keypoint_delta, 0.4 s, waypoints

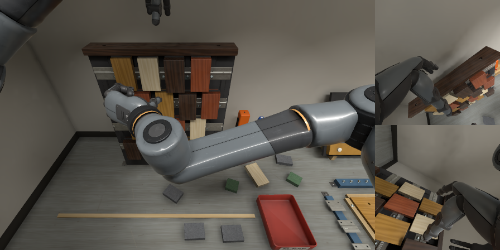R -135 235 389, 3 15 99, -99 -14 5, 71, tips 17 -13 122, 29 105 124, 6 44 76, -13 40 68. L -66 69 489, 0 100 0, -2 0 -100, 96, tips 17 13 122, 29 -106 124, 6 -107 125, -18 -107 121. Base. Head 0 40. Camera 677, 0 64 77, 100 0 0

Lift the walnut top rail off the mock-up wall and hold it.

R481494520474496501523503497t500516502i498480501m500500500r500500499 L494530524504500517500500485t500489501i499511501m500513500r501513500 B500500500
